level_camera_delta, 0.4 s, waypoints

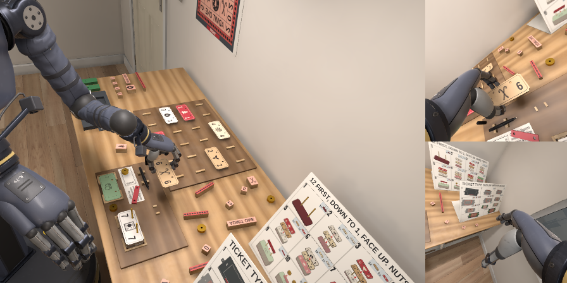R -201 475 315, 0 100 0, 92 0 -39, 96, tips 15 -12 123, 21 106 124, 4 106 125, -13 107 122, -28 104 102. L -83 756 769, 3 100 1, -91 3 -42, 48, tips 14 -14 124, 23 -77 125, 6 -77 125, -10 -43 56, -22 -42 51. Base. Camera 882, 6 64 77, 100 -10 0

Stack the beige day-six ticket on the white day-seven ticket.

R500500500 L415514358500500500486t501488498i500506500m500506499r500500500l500500501 B500500500
